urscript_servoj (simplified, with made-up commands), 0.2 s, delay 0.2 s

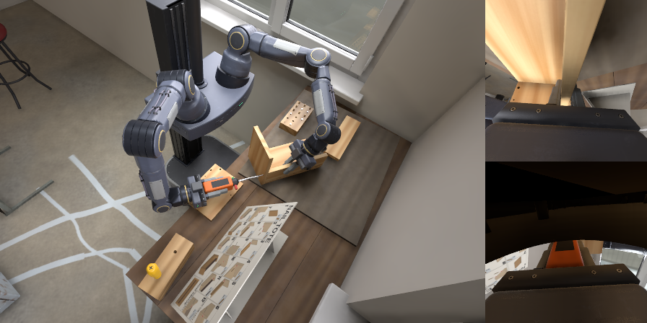R joints 51 55 -13 102 67 92 6, 383 -319 85, 56 83 0, -83 56 -1, 42. L joints 5 82 54 59 -44 71 99, 527 -99 78, -29 -46 -84, 85 -53 0, 16. Torso joints 588. Base. Camera 653 -681 970, -26 47 -84, 79 60 9
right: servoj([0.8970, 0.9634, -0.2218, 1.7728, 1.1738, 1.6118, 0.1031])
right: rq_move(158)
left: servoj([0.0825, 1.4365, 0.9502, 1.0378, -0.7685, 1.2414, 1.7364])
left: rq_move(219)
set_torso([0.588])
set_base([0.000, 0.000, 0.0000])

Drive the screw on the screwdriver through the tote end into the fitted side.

right: servoj([0.8668, 0.9649, -0.2048, 1.7938, 1.1952, 1.5805, 0.1054])
right: rq_move(181)
left: servoj([0.0692, 1.4422, 0.9521, 1.0531, -0.7667, 1.2262, 1.7399])
left: rq_move(254)
set_base([0.000, 0.000, 0.0005])
